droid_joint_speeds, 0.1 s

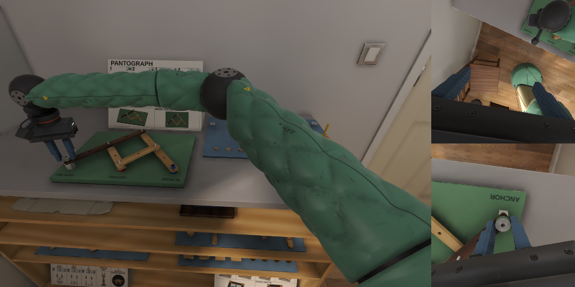R joints 97 -13 -93 69 -82 88 -108, 702 410 68, -1 0 -100, -18 98 0, 28. L joints 169 67 -134 101 122 -116 30, 548 543 485, 0 0 -100, 0 -100 0, 110. Torso joints 538. Base. Head -6 34. Camera 149 -2 465, 82 -10 -57, -11 -99 1

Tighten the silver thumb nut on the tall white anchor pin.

[0.06, 0.02, -0.10, 0.02, 0.12, -0.12, 1.98, 1.00, 0.00, 0.00, 0.00, 0.00, 0.00, 0.00, 0.00, 0.00, 0.002, 0.000, 0.000, 0.00, 0.00, 0.00]
